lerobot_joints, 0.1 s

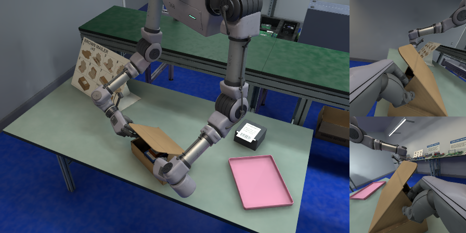R joints 3 2 61 63 -91 -60, 248 -90 120, -64 45 -62, 50 86 12, 2, tips 15 39 123, 21 55 125, 5 57 128, -12 43 56, -28 40 51. L joints -1 9 66 72 -89 -59, 237 137 121, -59 -51 -62, -58 81 -11, 6, tips 16 -34 124, 21 -55 127, 5 -54 127, -12 -43 56, -28 -40 51. Torso joints 748. Base. Camera 723 857 1112, -44 -62 -65, -82 57 1
{"right_j1.pos": 3.1, "right_j2.pos": 2.1, "right_j3.pos": 61.1, "right_j4.pos": 63.5, "right_j5.pos": -91.0, "right_j6.pos": -60.4, "right_grip.pos": 3, "right_thumb_x.pos": 15.0, "right_thumb_y.pos": 38.5, "right_thumb_z.pos": 122.7, "right_index_x.pos": 21.1, "right_index_y.pos": 54.7, "right_index_z.pos": 124.7, "right_middle_x.pos": 5.0, "right_middle_y.pos": 57.2, "right_middle_z.pos": 127.9, "right_ring_x.pos": -11.8, "right_ring_y.pos": 42.7, "right_ring_z.pos": 55.6, "right_little_x.pos": -27.7, "right_little_y.pos": 40.2, "right_little_z.pos": 51.1, "left_j1.pos": -1.5, "left_j2.pos": 8.6, "left_j3.pos": 65.5, "left_j4.pos": 71.7, "left_j5.pos": -88.9, "left_j6.pos": -58.8, "left_grip.pos": 6, "left_thumb_x.pos": 16.2, "left_thumb_y.pos": -33.6, "left_thumb_z.pos": 124.1, "left_index_x.pos": 21.1, "left_index_y.pos": -55.4, "left_index_z.pos": 127.0, "left_middle_x.pos": 5.0, "left_middle_y.pos": -54.1, "left_middle_z.pos": 127.0, "left_ring_x.pos": -11.8, "left_ring_y.pos": -43.2, "left_ring_z.pos": 55.9, "left_little_x.pos": -27.6, "left_little_y.pos": -39.7, "left_little_z.pos": 51.1, "t1.pos": 748.5, "forward.pos": 0.0, "left.pos": 0.0, "turn_left.pos": 0.0}

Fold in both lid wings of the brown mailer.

{"right_j1.pos": -1.6, "right_j2.pos": 2.3, "right_j3.pos": 71.0, "right_j4.pos": 64.2, "right_j5.pos": -94.4, "right_j6.pos": -59.5, "right_grip.pos": 6, "right_thumb_x.pos": 15.0, "right_thumb_y.pos": 35.5, "right_thumb_z.pos": 122.7, "right_index_x.pos": 21.1, "right_index_y.pos": 56.7, "right_index_z.pos": 124.7, "right_middle_x.pos": 5.0, "right_middle_y.pos": 59.2, "right_middle_z.pos": 126.9, "right_ring_x.pos": -11.6, "right_ring_y.pos": 42.6, "right_ring_z.pos": 56.0, "right_little_x.pos": -27.6, "right_little_y.pos": 40.3, "right_little_z.pos": 51.1, "left_j1.pos": -5.8, "left_j2.pos": 9.5, "left_j3.pos": 74.3, "left_j4.pos": 73.4, "left_j5.pos": -91.1, "left_j6.pos": -58.6, "left_grip.pos": 9, "left_thumb_x.pos": 17.2, "left_thumb_y.pos": -32.6, "left_thumb_z.pos": 124.1, "left_index_x.pos": 22.1, "left_index_y.pos": -61.4, "left_index_z.pos": 128.0, "left_middle_x.pos": 5.0, "left_middle_y.pos": -57.1, "left_middle_z.pos": 127.0, "left_ring_x.pos": -11.7, "left_ring_y.pos": -43.2, "left_ring_z.pos": 56.0, "left_little_x.pos": -27.3, "left_little_y.pos": -39.5, "left_little_z.pos": 51.2, "t1.pos": 748.7, "forward.pos": 0.1, "left.pos": 0.1, "turn_left.pos": 0.0}
